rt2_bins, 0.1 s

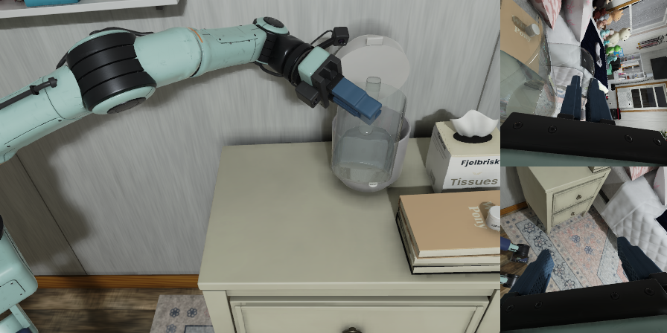R 347 -37 397, 11 74 -67, 87 25 42, 94. L 313 707 279, 96 5 -28, 27 -48 84, 13. Camera 624 232 645, -61 46 -64, 66 75 -10

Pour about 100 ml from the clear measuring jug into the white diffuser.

0 128 128 128 128 128 128 0 127 130 129 125 126 127 254
